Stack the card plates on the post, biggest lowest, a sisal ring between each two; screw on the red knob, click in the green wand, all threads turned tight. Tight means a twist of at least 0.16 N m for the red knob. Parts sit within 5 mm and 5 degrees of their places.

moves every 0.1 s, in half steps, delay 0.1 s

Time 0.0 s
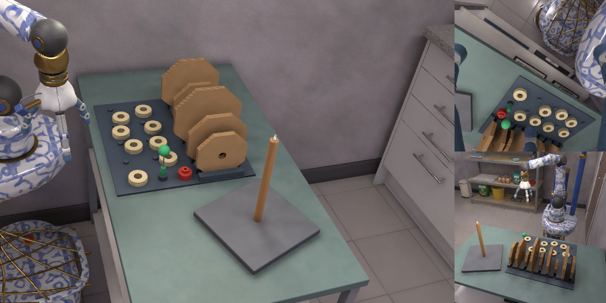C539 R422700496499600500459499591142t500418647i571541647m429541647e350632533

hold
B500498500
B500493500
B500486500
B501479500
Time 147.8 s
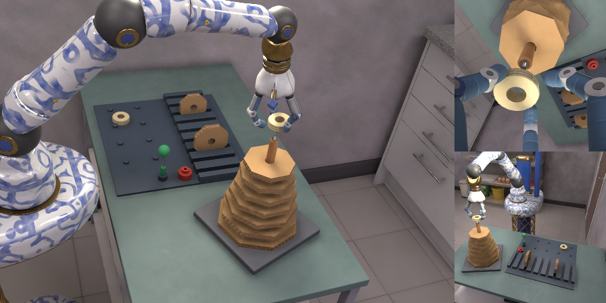C539 R543682504511599504420506560051t500462647i522513644m468519646e461609469

R497528491
R499530498
R500530500
R500528500
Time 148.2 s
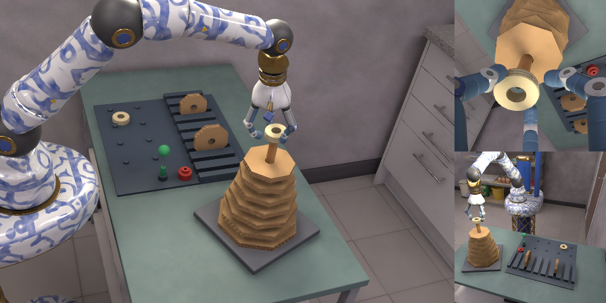C539 R542690502511599504420506560051t500462647i522513644m468519646e462610468

R500530500
R500542500
R498554499t500506499m505493498
R500554500t500502500m502497500
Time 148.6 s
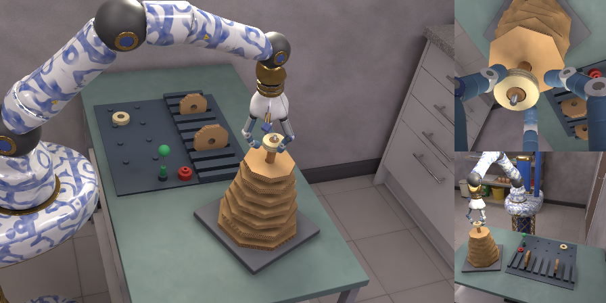C539 R542699502511599504420506560051t500462647i522513644m468519646e464611468

R500546500t500499500m499500500
R498528499t500499500i501501500m499501500
R500508500t500498500i502501500m498501500
Rt500498500i503502500m498501500
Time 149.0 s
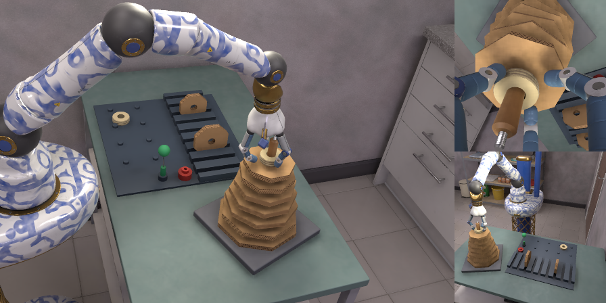C539 R542705502511599504420506560055t500460647i523514644m466521647e466613468

Rt500495500i508504501m495502500
Rt500493500i514508502m493503500
Rt500495500i513507502m495502500
Ri509505502
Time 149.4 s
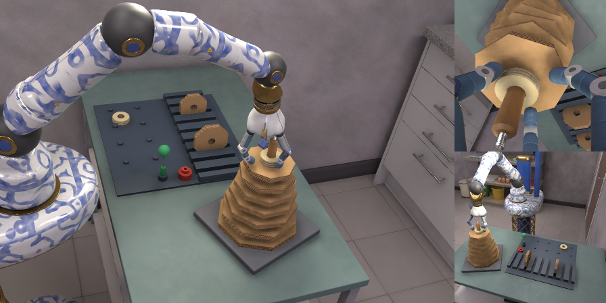C539 R542705502511599504420506560070t500454647i533519646m461523647e466613468

R496498499i505503501
R483488493
R470478489499502502500
R466478496499510502500
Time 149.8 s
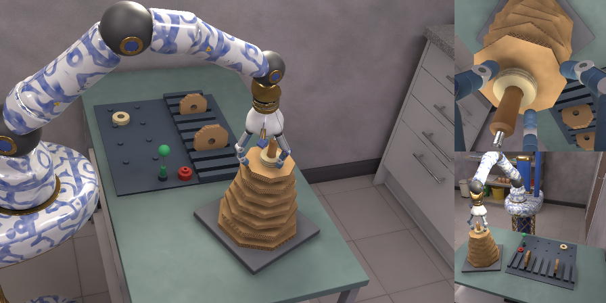C539 R539704501511599504420506560076t500453647i539523647m460523647e462610467

R464484510499520504500t500503500i497498500m502499500
R454490534500528508500t500509500i492496500m507496500
R443496558500532508500t500512500i489494500m510494500
R443506577498528506500t500513500i489494500m511494500
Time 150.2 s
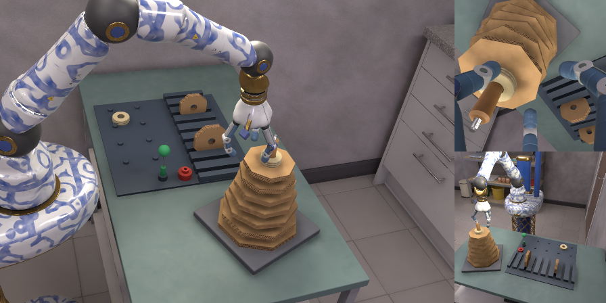C539 R528701507508600502434504575062t500461647i533520647m466520647e457606471

R450514589498524506500t500511500i491494500m511494500
R460524592500520506500t500504499i495497499m505497499
R470530593501516504500t500502500m501499500
R477536596501514502500t500502499i498499499m501499499
